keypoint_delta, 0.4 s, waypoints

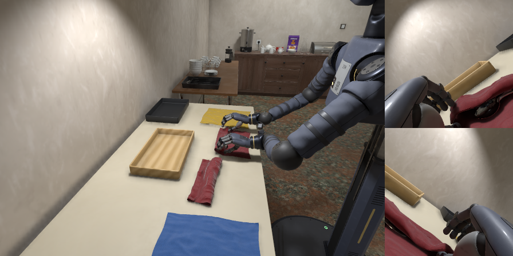R 193 578 1182, -68 72 13, -71 -70 14, 28, tips 15 25 124, 21 68 125, 4 68 125, -13 69 122, -28 70 109. L 147 577 948, -68 72 13, 71 69 -14, 29, tips 15 -25 125, 21 -68 125, 4 -69 125, -13 -69 122, -28 -71 109. Base. Camera 1409, 0 44 90, 100 1 0

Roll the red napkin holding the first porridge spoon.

R531480493527515497525531497t500500500i500500500m500500500r501499500l500500500 L530481494534518493518524497t500500500i500499500m500500500r500500500l501500499 B500500500
